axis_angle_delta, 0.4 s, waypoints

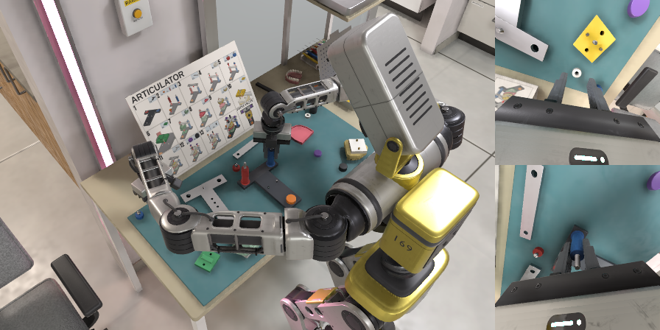R 439 -19 71, 0 0 -100, -75 -66 0, 21. L 540 345 56, -1 0 -100, -13 99 0, 38. Base. Camera -203 657 1138, 48 -43 -77, -67 -74 -1

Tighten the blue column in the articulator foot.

right position: 0.0 0.0 0.0; rotation: 0.00 0.00 -1.00 47.3; gripper: 1.3
left position: 0.0 0.0 0.0
base: 0.0 0.0 0.0
